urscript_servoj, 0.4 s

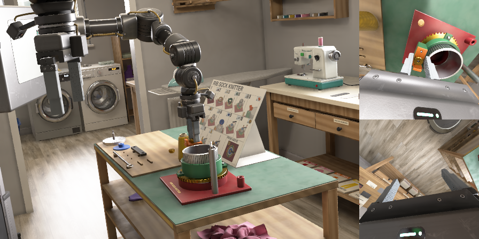R joints -15 128 13 116 -67 30 132, 396 -494 427, 0 0 -100, 0 100 0, 110. L joints 91 25 -116 86 -64 3 -1, 559 229 146, 0 0 -100, 47 -88 0, 29. Torso joints 916. Base. Camera 676 -1294 557, -10 97 -22, 99 8 -10
servoj([-0.2672, 2.2370, 0.2321, 2.0179, -1.1763, 0.5258, 2.2962]) # right
rq_move(0) # right
servoj([1.5843, 0.4345, -2.0292, 1.4984, -1.1206, 0.0470, -0.0089]) # left
rq_move(187) # left
set_torso([0.916])
set_base([0.000, 0.000, 0.0000])

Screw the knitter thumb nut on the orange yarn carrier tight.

servoj([-0.2682, 2.2373, 0.2323, 2.0175, -1.1760, 0.5258, 2.2961]) # right
servoj([1.5253, 0.4680, -1.9111, 1.4950, -1.2065, -0.0107, 0.7192]) # left
rq_move(255) # left
set_base([0.000, 0.000, -0.0004])
